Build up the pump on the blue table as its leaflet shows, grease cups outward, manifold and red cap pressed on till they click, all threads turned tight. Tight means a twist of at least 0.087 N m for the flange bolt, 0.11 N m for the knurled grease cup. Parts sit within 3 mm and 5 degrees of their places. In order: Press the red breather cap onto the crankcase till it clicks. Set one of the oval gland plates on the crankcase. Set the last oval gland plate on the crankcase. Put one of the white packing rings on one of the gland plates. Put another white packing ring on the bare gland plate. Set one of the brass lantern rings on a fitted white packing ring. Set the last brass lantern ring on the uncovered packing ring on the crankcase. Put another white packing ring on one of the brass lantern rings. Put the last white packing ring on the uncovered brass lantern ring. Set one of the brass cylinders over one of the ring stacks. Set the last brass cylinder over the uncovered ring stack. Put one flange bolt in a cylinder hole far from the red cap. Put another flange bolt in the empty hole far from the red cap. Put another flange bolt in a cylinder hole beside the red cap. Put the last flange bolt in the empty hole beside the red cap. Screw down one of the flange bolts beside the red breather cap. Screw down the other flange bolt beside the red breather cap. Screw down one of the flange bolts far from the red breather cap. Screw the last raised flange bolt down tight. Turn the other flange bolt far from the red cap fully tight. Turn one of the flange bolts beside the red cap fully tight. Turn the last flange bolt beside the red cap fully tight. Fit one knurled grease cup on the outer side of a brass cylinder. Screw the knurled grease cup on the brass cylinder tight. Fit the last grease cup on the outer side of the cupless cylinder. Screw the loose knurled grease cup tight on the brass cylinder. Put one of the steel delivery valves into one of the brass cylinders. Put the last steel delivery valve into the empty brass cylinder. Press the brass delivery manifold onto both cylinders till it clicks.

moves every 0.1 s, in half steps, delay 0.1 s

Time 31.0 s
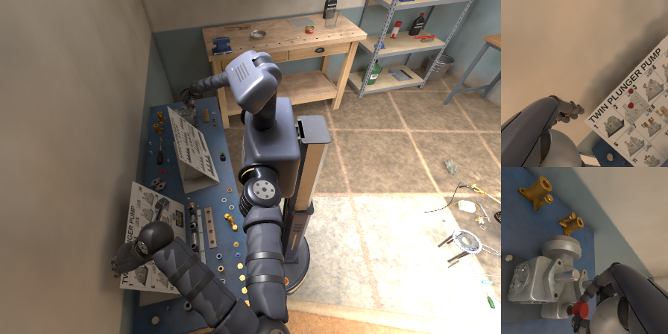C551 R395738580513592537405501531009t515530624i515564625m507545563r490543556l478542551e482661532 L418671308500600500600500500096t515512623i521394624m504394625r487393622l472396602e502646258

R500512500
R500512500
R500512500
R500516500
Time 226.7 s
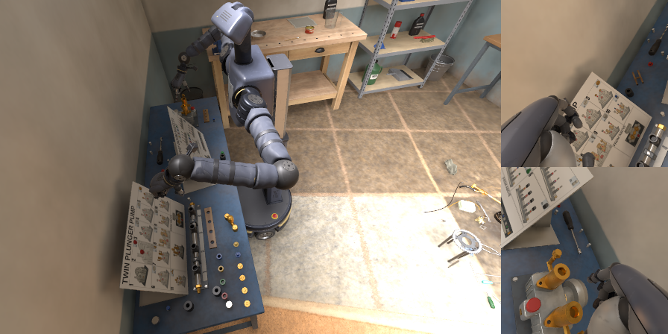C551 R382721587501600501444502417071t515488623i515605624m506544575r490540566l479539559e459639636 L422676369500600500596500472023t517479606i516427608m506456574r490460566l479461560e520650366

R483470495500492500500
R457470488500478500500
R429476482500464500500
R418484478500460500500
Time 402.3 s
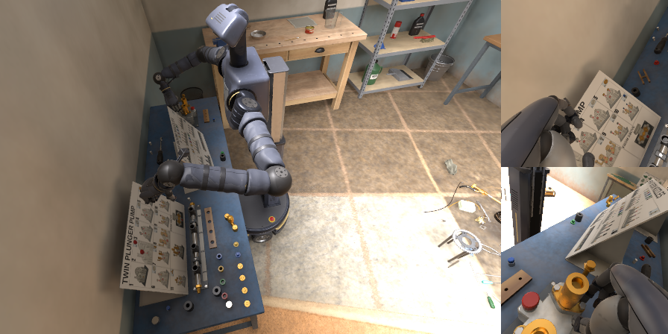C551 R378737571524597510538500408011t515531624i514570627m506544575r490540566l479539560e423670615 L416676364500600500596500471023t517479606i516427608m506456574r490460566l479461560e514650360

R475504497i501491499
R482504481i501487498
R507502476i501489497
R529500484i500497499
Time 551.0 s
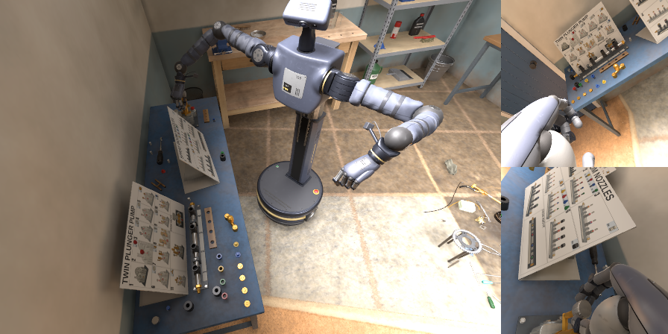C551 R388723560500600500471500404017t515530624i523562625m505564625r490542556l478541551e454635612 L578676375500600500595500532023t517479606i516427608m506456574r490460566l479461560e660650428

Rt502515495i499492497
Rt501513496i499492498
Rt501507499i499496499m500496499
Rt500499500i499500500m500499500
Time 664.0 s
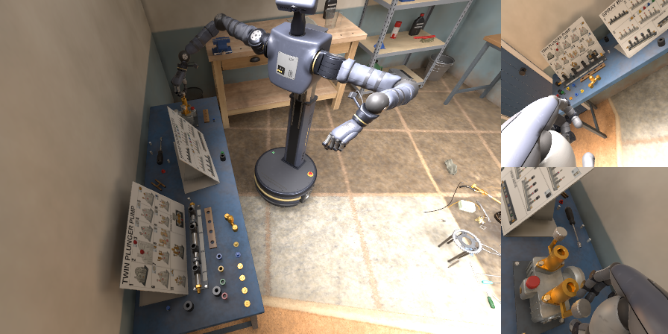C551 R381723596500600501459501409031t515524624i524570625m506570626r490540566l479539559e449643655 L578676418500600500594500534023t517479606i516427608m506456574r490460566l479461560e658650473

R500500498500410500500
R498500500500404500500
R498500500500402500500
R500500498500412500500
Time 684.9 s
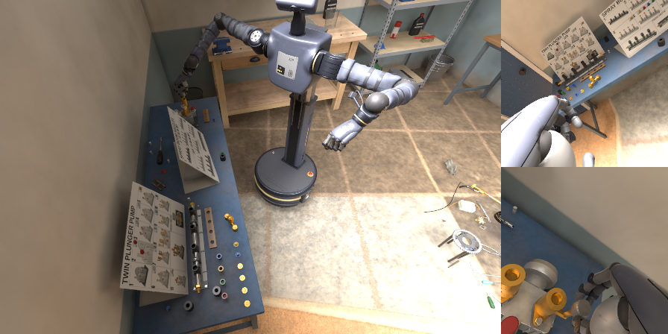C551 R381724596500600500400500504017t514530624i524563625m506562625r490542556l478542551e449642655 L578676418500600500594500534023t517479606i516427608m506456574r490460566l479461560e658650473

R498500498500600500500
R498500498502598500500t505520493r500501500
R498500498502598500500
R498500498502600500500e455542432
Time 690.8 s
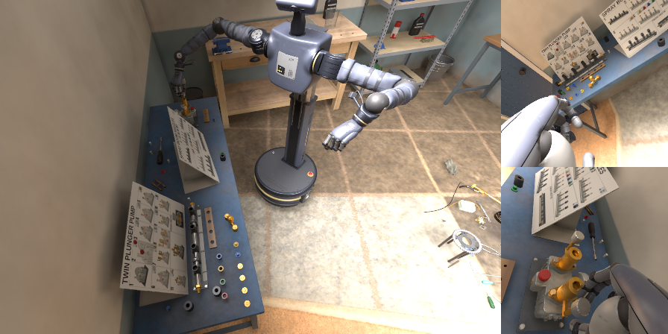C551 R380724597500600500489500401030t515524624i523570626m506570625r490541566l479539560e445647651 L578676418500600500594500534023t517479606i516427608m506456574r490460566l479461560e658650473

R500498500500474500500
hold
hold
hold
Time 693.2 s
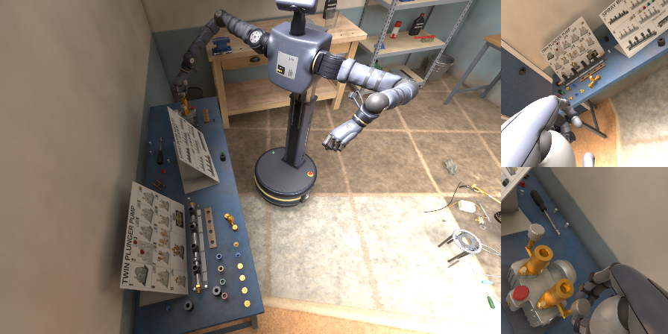C551 R381724597500600500417500444017t515531624i524564625m505563624r490542557l478541551e452636657 L578676418500600500594500534023t517479606i516427608m506456574r490460566l479461560e658649474

R500500498500556500500
R500500498500566500500
R498500498500578500500
R498500498500590500500
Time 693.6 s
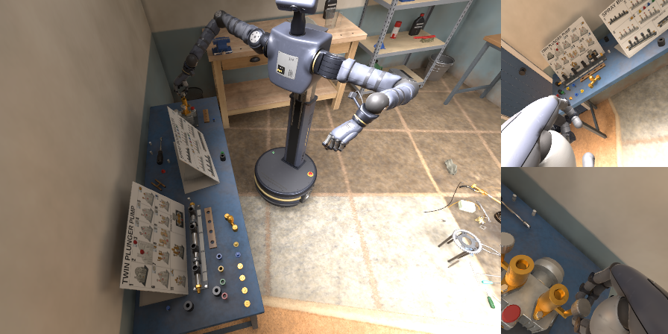C551 R381724596500600500401500484017t515531624i524564625m505563624r490543556l478542550e450639655 L578676418500600500594500534023t517479606i516427608m506456574r490460566l479461560e658649474

R498500498500598500500
R496500499500602500500
R496500499502596500500
R496500501502578500500
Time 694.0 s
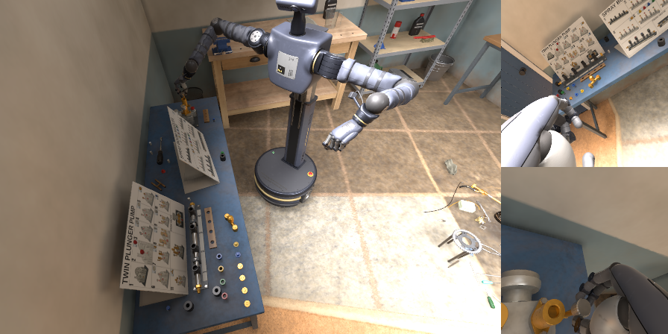C551 R381724596500600499414500551017t513530624i524563625m505562624r490543556l478542550e442649647 L578676418500600500594500534023t517479606i516427608m506456574r490460566l479461560e658649474

R498500500502556500500
R498498502502528500500t508519494i498492498
R500498502500510498500
hold
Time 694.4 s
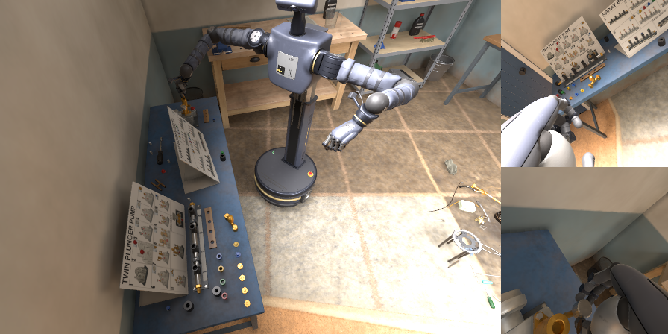C551 R380724596499600500435500576017t510530623i524562625m506563625r490543556l478542550e439653642 L578676418500600500594500534023t517479606i516427608m506456574r490460566l479461560e658649474

Rt510519494
R498500502500506500500
R498500502500520500500
R498500502500528500500
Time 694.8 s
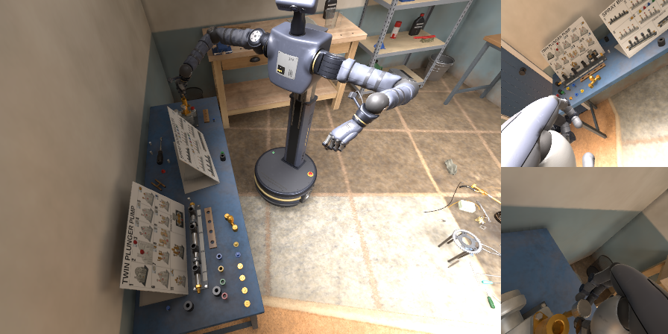C551 R380724596500600500438500579018t511530623i523562625m506563624r490543556l478542550e438654641 L578676418500600500594500534023t517479606i516427608m506456574r490460566l479461560e658649474

R498500500500520500500
Rt511520494i498491497
hold
hold
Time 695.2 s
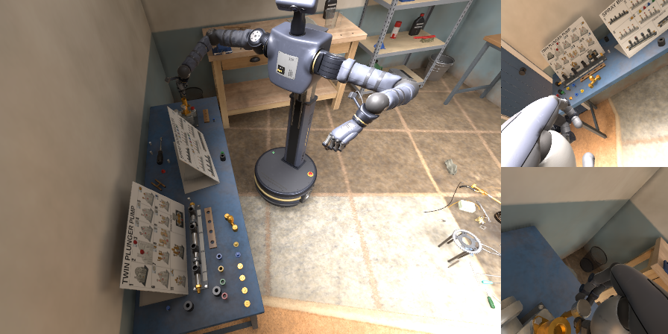C551 R381724596499600500447500585017t511530624i523562625m506562624r490543556l478542550e437656640 L578676418500600500594500534023t517479606i516427608m506456574r490460566l479461560e658649474

R498500500500516498500
R498500500500530498500
R498500500500524500500
Rt511520493
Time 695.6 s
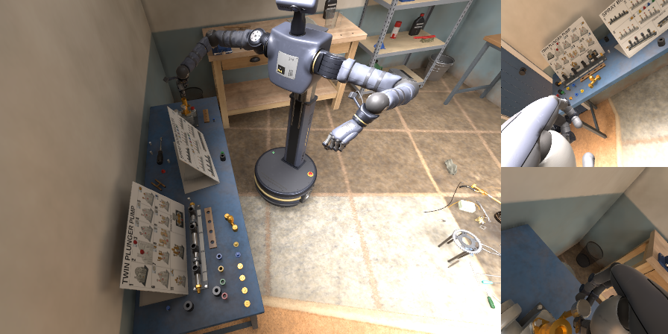C551 R381724596500600500458500591017t512530624i523562625m506562624r490543556l478542550e436657637 L578676418500600500594500534023t517479606i516427608m506456574r490460566l479461560e658649474

hold
hold
R498500500500518500500
R498500500500530500500t512520493
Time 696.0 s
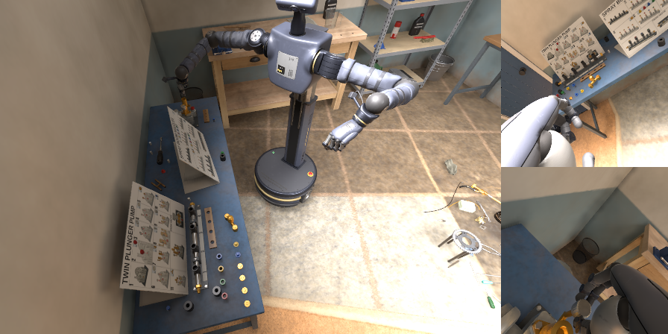C551 R381724596500600500461500592017t512530624i523562625m506562624r490543556l478542550e436658636 L578676418500600500594500534023t517479606i516427608m506456574r490460566l479461560e658649474

R498500500500524498500
hold
R498500502500504500500
hold
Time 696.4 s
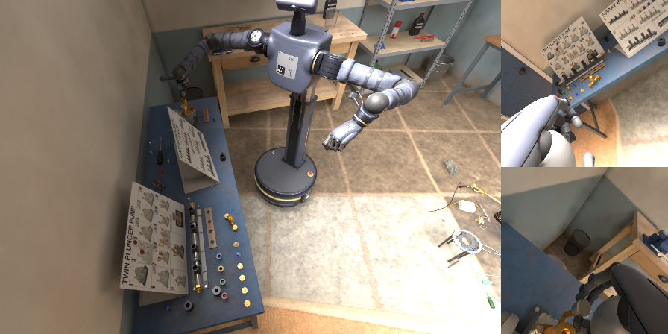C551 R381724596500600500473500596017t512530624i523562625m506563624r490543556l478542550e435659634 L578676418500600500594500534023t517479606i516427608m506456574r490460566l479461560e658649474

hold
R498500500500518500500t513520493
R498500502500530500500
R498500500500524500500
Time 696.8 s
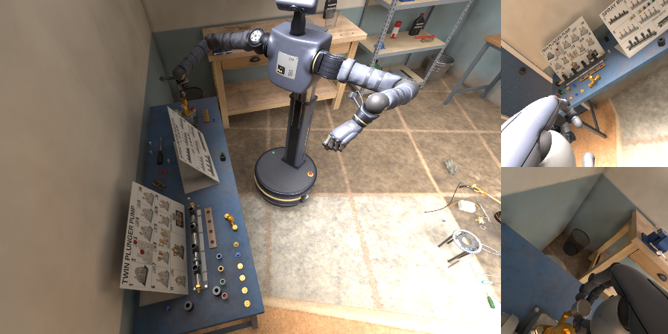C551 R380724596499600500480500598017t513530624i523562625m506563624r490543556l478542550e434661632 L578676418500600500594500534023t517479606i516427608m506456574r490460566l479461560e658649474

hold
Rt500516494
Rt494511496i499492497m500492497
Rt495508498i499494498m500494498
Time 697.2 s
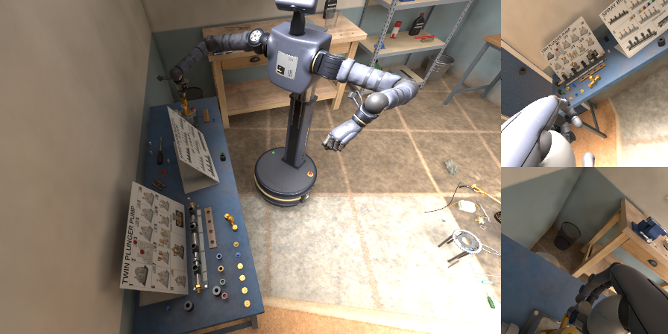C551 R380724596499600500488500599010t527536622i523560624m505563624r490543556l478542550e434661631 L577676418500600500594500534023t517479606i516427608m506456574r490460566l479461560e658649474

Rt498503499i500498499m500498499
Rt501500500i500501500m500501500
Rt501499500i500503500m500502500
Rt500497500i500504500m500503500
Rt499496500i500504500m500504500
hold
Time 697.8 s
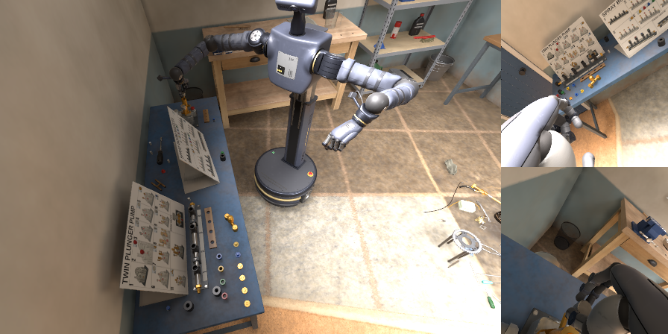C551 R380724596499600500488500599017t528533622i523564625m505565624r490543556l478542550e434661631 L578676418500600500594500534023t517479606i516427608m506456574r490460566l479461560e658649474

Rm500501500
Rt497497500i500502500m500501500r500499502l500499501
Rt493496501i500503500m501501500r501497503l501498505
R498500498500496500500t491495502i500503501m501502501r500498506l500499504
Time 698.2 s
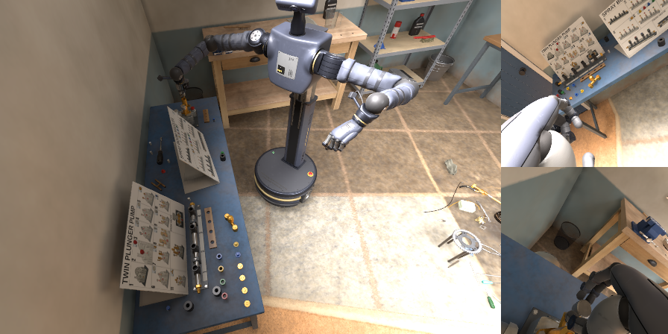C551 R380724596499600500488500599024t524529623i523567625m505568624r490541558l478540552e434661631 L578676418500600500594500534023t517479606i516427608m506456574r490460566l479461560e658649474

R500500498500478500500t492496502r500499504l501498504
R500500500500458500500t495497501l501499504
R500500502500438500500r500500502l501499504
R500500502500422500500r500500502
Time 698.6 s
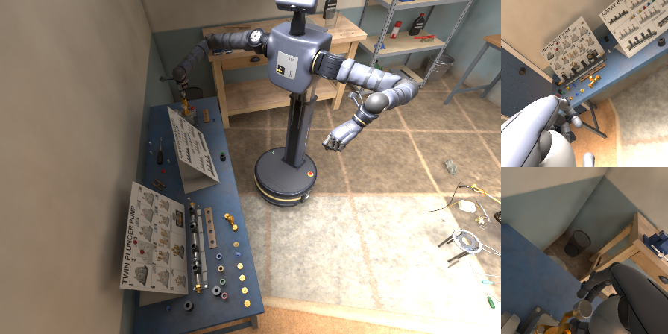C551 R380724596500600500461500592030t516525624i523569626m506570625r490540562l479539557e436658636 L578676418500600500594500534023t517479606i516427608m506456574r490460566l479461560e658649474

R502500502500414500500t499499500r500500502
R502500502500414500500r500500502
R502500500500414500500r500500502
R500498500500416500500l500500501
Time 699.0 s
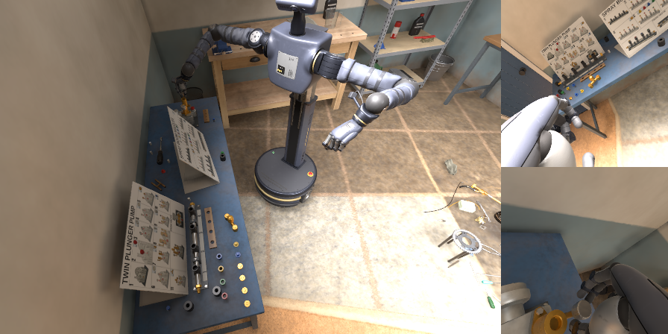C551 R380724596500600500414500551030t515524624i523569626m506570625r490540565l479539559e442648648 L578676418500600500594500534023t517479606i516427608m506456574r490460566l479461560e658649474

R500498502500432500500r500500501
R500498502498452500500
R500500500498474500500i501500500
hold
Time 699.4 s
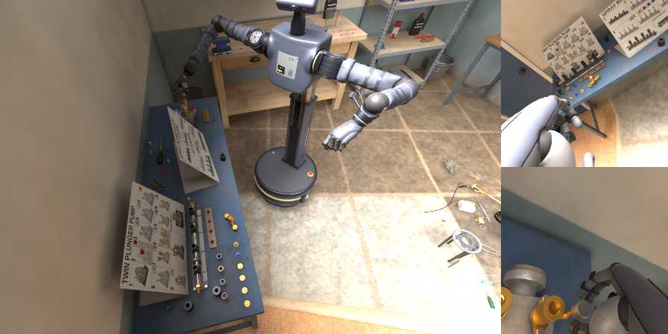C551 R381724596500600500401500515030t515524624i523569626m506570625r490540566l479539560e447641653 L578676418500600500594500534023t517479606i516427608m506456574r490460566l479461560e658649474

hold
Rt500504500i500495500m500496500
Rt500511500i500489500m500489500
Rt500506499i499497499m500497499l500500499
Rt501513497i499495498m500495498r500500498l501501498
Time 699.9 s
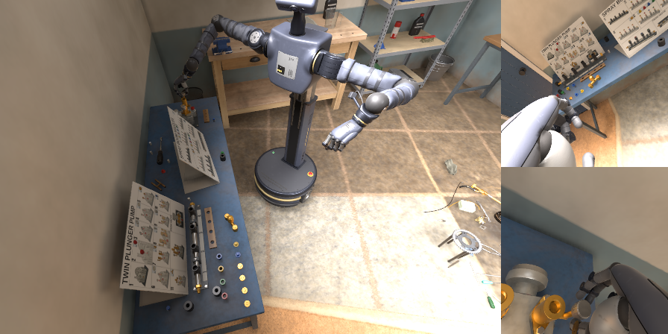C551 R380724596500600500401500515020t515528625i524563626m506564626r490540566l479539560e447641653 L578676418500600500594500534023t517479606i516427608m506456574r490460566l479461560e658649474

Rt501520493i498493497m500494496r500500497l501500497
Rt501520493i499491497m500492497l501501497
Rt501520493i499490497m500491497r500500497
Rr500500497l501500498
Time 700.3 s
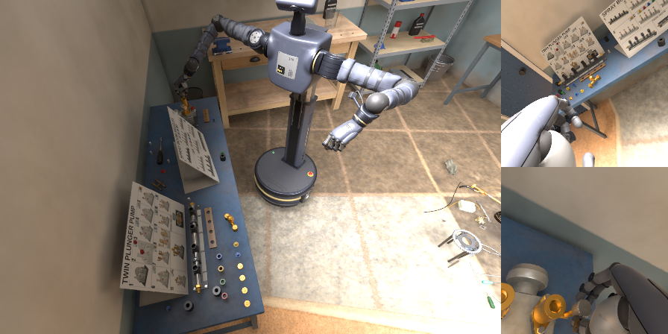C551 R381724596500600500401500515018t516530624i524563625m506563624r490540562l479540556e447641653 L578676418500600500594500534023t517479606i516427608m506456574r490460566l479461560e658649474

Rl500500498
R498498500500512500500r500500497l500500498
R498498500500522500500t501520493i498492498l500500498
R498498500500526500500
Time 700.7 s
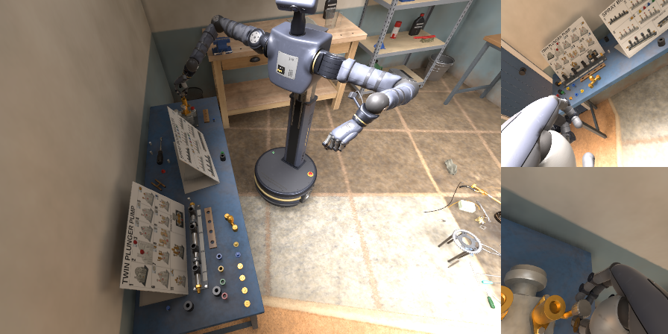C551 R381724596500600500403500523018t514530624i524562625m507563625r490540559l479540554e446643652 L578676418500600500594500534023t517479606i516427608m506456574r490460566l479461560e658649474

R498498500500524500500t503521493r500501498l500501498
R498500502500516500500
hold
Rt506521493r500501499l500501499
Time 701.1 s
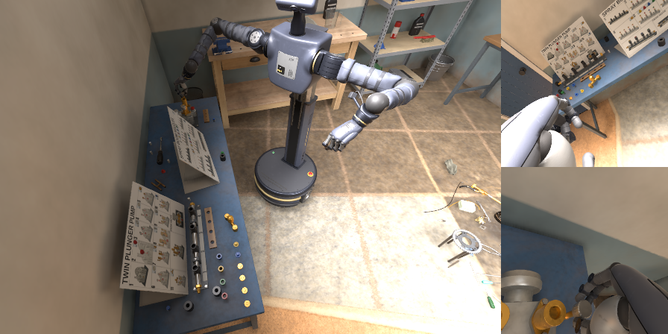C551 R380724596500600500406500534018t512530624i524562625m507563625r490541557l478541552e445645651 L578676418500600500594500534023t517479606i516427608m506456574r490460566l479461560e658649474

hold
R500498502500504500500
R498498502500516500500t507521493m499491496r499501499
R498500502500528500500
R500500502500522500500
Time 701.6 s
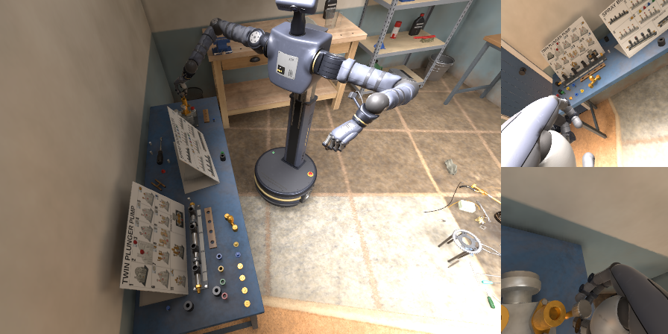C551 R380724596500600500409500541018t512530624i524562625m507563625r490542556l478541551e444646649 L578676418500600500594500534023t517479606i516427608m506456574r490460566l479461560e658649474

hold
Rt509521493r500501500
R498498500
R498498500500504500500
R498498500500518500500
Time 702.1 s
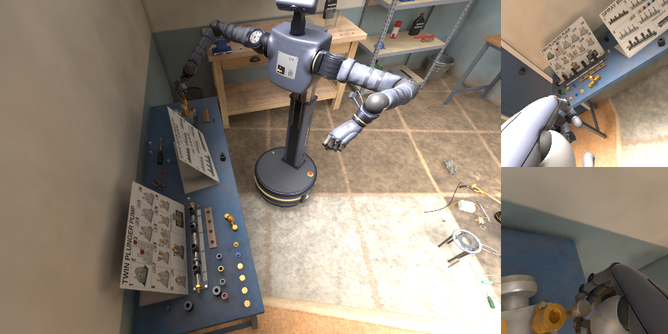C551 R380724596500600500412500547017t512530624i524562625m506563625r490543556l478541551e443647649 L578676418500600500594500534023t517479606i516427608m506456574r490460566l479461560e658649474

R498500500500528500500t510521493
R498500500500522500500
Rt512522493i498492497
hold
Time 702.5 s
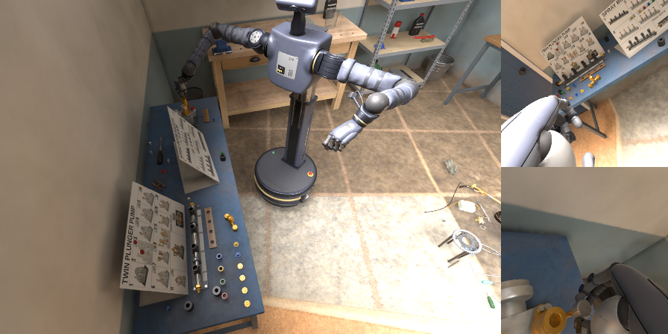C551 R380724596500600500419500558017t511530624i524562625m506563624r490543556l478541551e442650647 L578676418500600500594500534023t517479606i516427608m506456574r490460566l479461560e658649474

hold
R498498500500518500500t514522492
R498498500500534500500
R498500498500540500500
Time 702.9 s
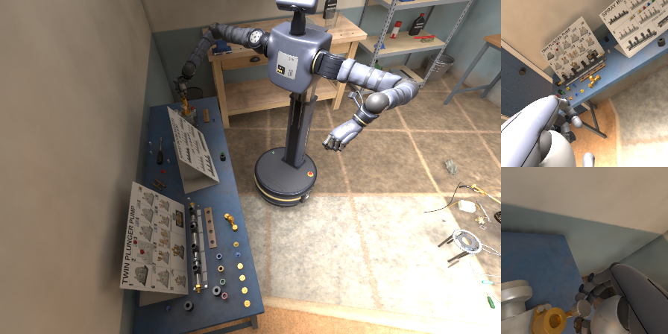C551 R381724596500600500424500565017t511530624i524562625m506562624r490543556l478541551e441652645 L578676418500600500594500534023t517479606i516427608m506456574r490460566l479461560e658649474

R495500495500536500500t514522492i498490497m499495498
R495498495500524500500
hold
hold
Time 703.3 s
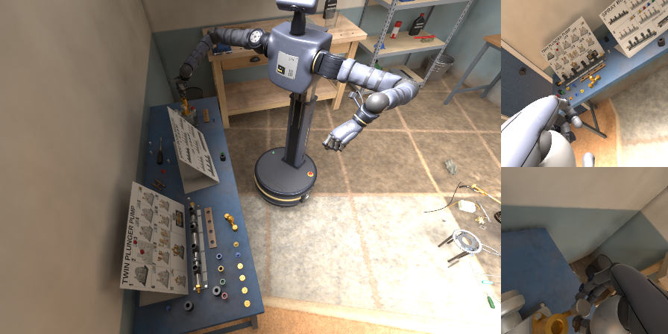C551 R381724596500600500438500579017t513530624i524563625m505562624r490543556l478541551e439655642 L578676418500600500594500534023t517479606i516427608m506456574r490460566l479461560e658649474

hold
R500500500500500500500
hold
hold
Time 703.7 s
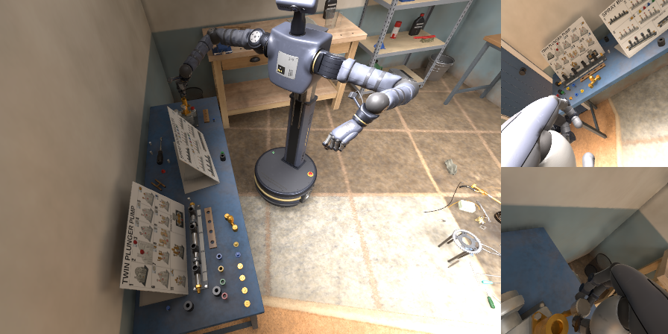C551 R381724596500600501438500579017t514531624i524563625m505562624r490543556l478541551e439655642 L578676418500600500594500534023t517479606i516427608m506456574r490460566l479461560e658649474

hold
R500500500500500500500
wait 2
Ri497488496
R500500500500500500500
hold
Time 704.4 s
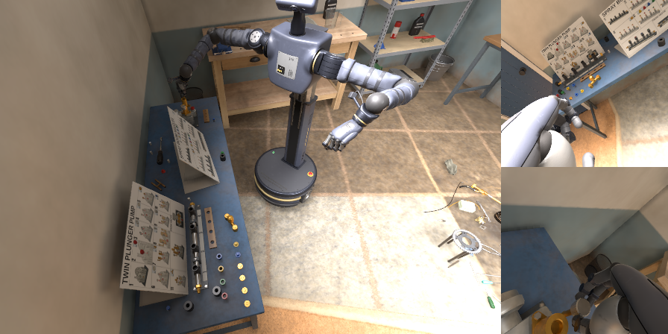C551 R381724596500600501437499578017t515531624i524564625m505562624r490543556l478541551e439655642 L578676418500600500594500534023t517479606i516427608m506456574r490460566l479461560e658649474

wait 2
Rt509517495i498490497m500496499
Rt504506499i499496499m500498500
Rt500499500i500501500m500501500
Rt500498500i500502500m500502500
Rt500497500i500503500m500503500
Rt501497500i500504500m500504500
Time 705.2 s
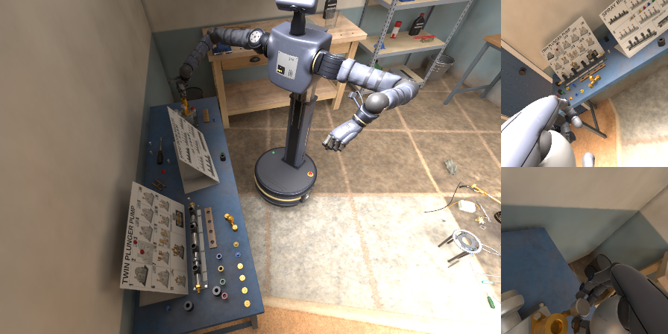C551 R381724596500600501438499578022t514528624i524566626m505564624r490543556l478541551e439655642 L578676418500600500594500534023t517479606i516427608m506456574r490460566l479461560e658649474

Rt501494500i500505500m500506500r500498504l500499503
Rm501505501r500499503
Rt500497500m501504501r500497504l501497504
Rr500499505l501499504
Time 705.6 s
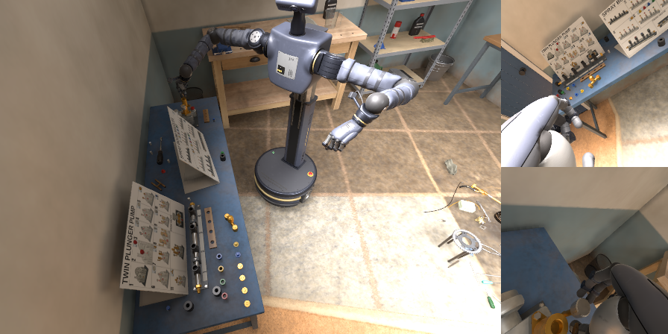C551 R381724596500600501438500578033t515523624i524571626m506570625r490541560l478540554e439655642 L578676418500600500594500534023t517479606i516427608m506456574r490460566l479461560e658649474

R500498500
R498484498498502500500r500500504l500501503
R496466499498504500500l500500502
R496462499r500500502
